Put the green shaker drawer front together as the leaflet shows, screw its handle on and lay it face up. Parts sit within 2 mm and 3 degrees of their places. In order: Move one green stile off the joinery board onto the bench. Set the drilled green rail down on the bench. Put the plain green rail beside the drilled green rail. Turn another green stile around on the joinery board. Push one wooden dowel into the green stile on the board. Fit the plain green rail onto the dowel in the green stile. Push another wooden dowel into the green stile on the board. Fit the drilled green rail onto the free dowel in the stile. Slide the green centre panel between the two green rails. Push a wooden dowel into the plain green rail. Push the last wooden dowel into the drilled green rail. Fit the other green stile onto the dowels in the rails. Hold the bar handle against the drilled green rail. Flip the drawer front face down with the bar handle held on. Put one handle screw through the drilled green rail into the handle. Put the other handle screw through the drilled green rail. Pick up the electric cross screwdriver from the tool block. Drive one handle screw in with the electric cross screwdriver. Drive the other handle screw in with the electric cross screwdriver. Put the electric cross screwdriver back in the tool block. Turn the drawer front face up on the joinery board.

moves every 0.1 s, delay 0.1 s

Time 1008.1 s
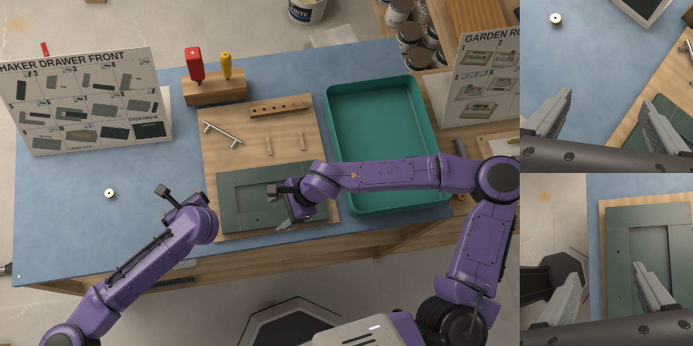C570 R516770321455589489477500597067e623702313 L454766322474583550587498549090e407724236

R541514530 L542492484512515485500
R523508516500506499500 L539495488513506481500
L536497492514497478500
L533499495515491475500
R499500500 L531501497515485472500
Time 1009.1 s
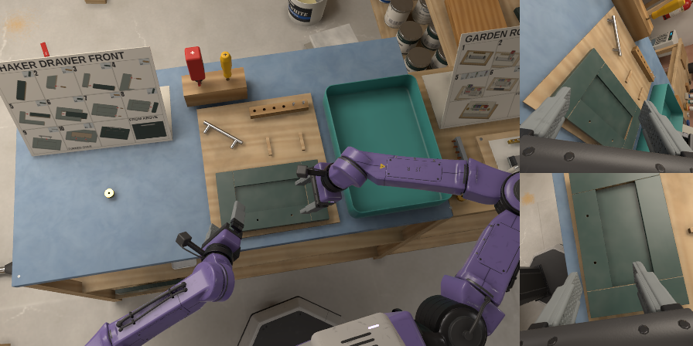C570 R529775330455589494487500599067e631704309 L482764316508559581561433542090e408740225

L525503502515474466500
L524505501515474468500
L521514500513478472500
L516523500510483479500
L509521500507490487500
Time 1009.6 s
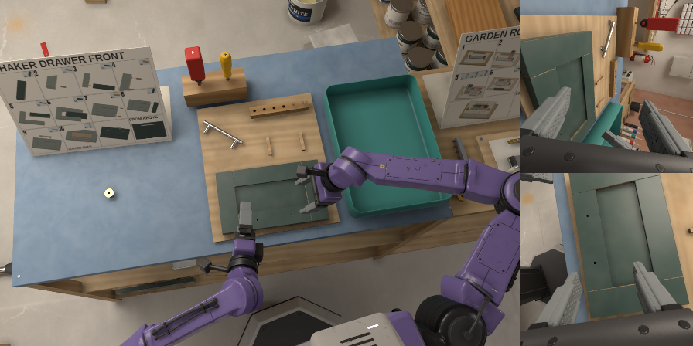C570 R529775331455589494487500599067e631704309 L493767317498537593503407537090e422762225

L504514499
hold
hold
L500500500
hold
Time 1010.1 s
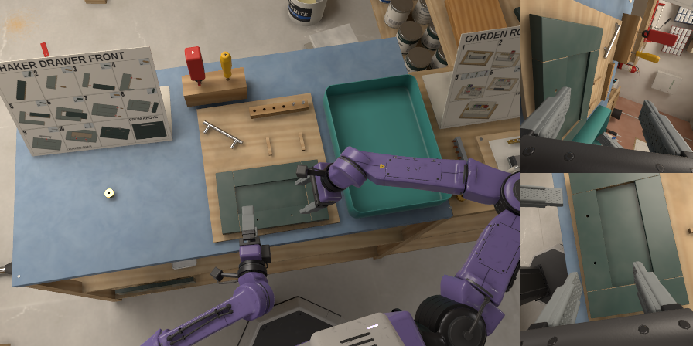C570 R529775330455589494487500599067e631704309 L494772316495533594493406533090e425765224

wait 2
R497516492501499497496
R494532484501499494495
R493544480501499492500
R494542483501500493500
R496535489
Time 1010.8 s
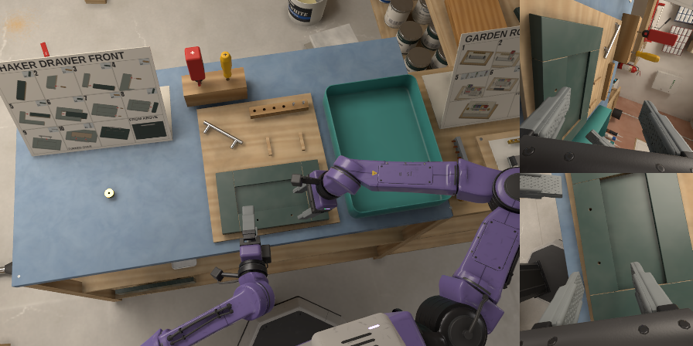C570 R527784326461592494486500599062e625706313 L494772317495534594493406533090e425765224

R499527494
R500517498
hold
R500502500
hold
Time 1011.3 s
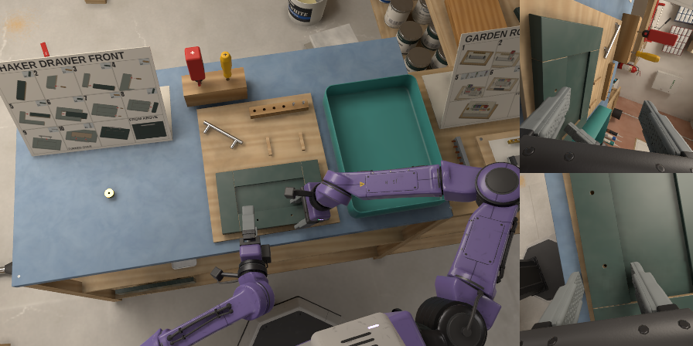C570 R526793324463593495487500599062e622708314 L494772317495534594493406533090e425765224

R500500499500500500460
R500500500500500500460
R500500500500500500460
R500500500500500500490
R500500500500500500490
R500500500500500500490
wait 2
R500496501497500499500
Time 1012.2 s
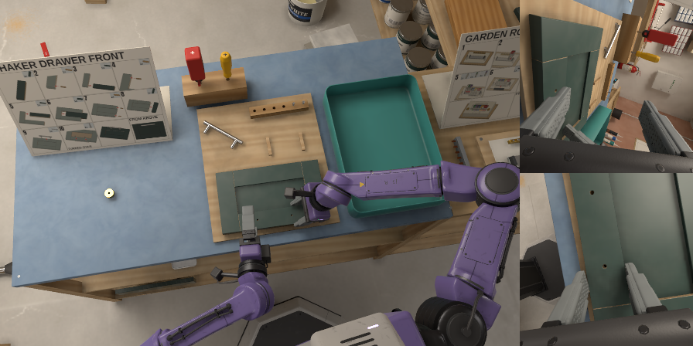C570 R526793324463593495487500599049e622708314 L494772317495534594493406533090e425765224

R499493502495500499500
R494488503492499499500
R489487505490499498500
R484485506490498498500
R482485507490498498500
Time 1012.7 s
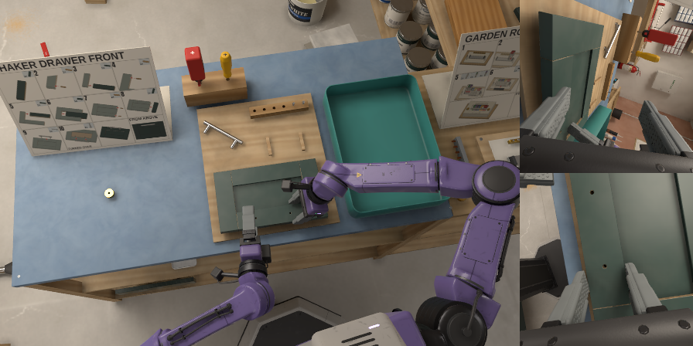C570 R524790325465592486486509599049e620707315 L495772317495534594493406533090e425765224

R482485507490498498500
R481485508490498499500
R482486509491498499500
R481486509491498499500
R481486509491498499500
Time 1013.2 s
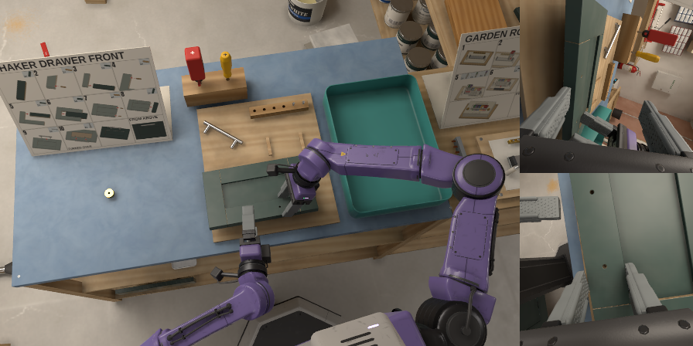C570 R516784329468590470482526595049e609707320 L494772317495534594493406533090e425765224

R482486508491498499500
R487490506
hold
R498497501
R500498500500500501500
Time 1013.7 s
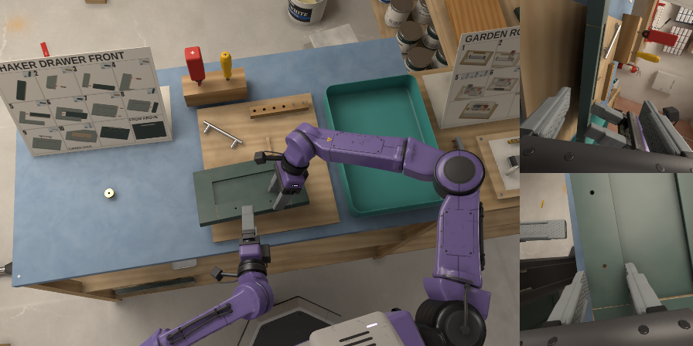C570 R511781331470587462481534592049e602708321 L494772317495534594493406533090e425765224

hold
hold
hold
L498510508500499500473
L497518516
L497521524
